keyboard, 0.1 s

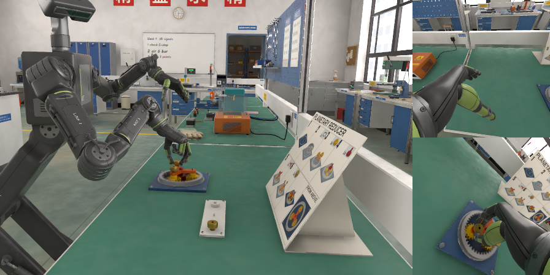R -98 330 1196, 1 100 1, 100 -1 -1, 22, tips 15 27 125, 24 65 125, 6 64 125, -9 40 60, -21 40 54. L -140 146 1600, 18 84 -52, -95 1 -32, 96, tips 15 12 123, 21 -106 124, 4 -106 125, -13 -107 122, -28 -104 102. Base. Camera 399, 0 20 98, 100 -2 0

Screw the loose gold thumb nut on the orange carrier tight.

R> z8 thumb 0 -1 0 ring 0 0 1 little 0 0 1
